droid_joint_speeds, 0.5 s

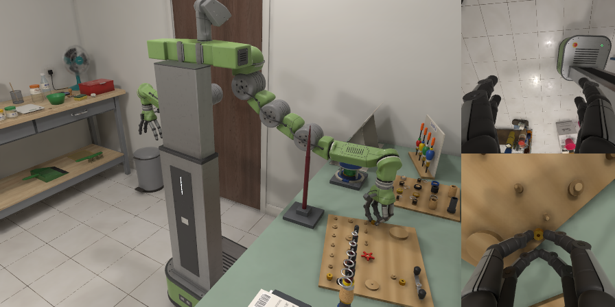R joints 86 51 2 39 36 -111 -117, 122 -789 25, 0 0 -100, 40 92 0, 13, tips 19 -13 146, 18 15 146, -18 6 146, -18 -5 147. L joints 99 -58 94 78 117 151 108, 36 471 124, 0 0 -100, 0 -100 0, 126, tips 18 74 147, 18 -74 147, -18 -74 147, -18 74 147. Torso joints 703. Base. Camera -1079 -1060 820, 70 59 -41, 63 -77 -3

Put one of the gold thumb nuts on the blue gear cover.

[0.00, -0.09, 0.16, 0.11, 0.14, -0.26, 0.12, 1.00, 0.000, 0.000, 0.000, 0.000, 0.000, 0.000, 0.000, 0.000, 0.000, 0.000, 0.000, 0.000, 0.00, 0.00, 0.00, 0.00, 0.00, 0.00, 0.00, 0.00, 0.000, 0.000, 0.000, 0.000, 0.000, 0.000, 0.000, 0.000, 0.000, 0.000, 0.000, 0.000, 0.000, 0.000, 0.000, 0.000]
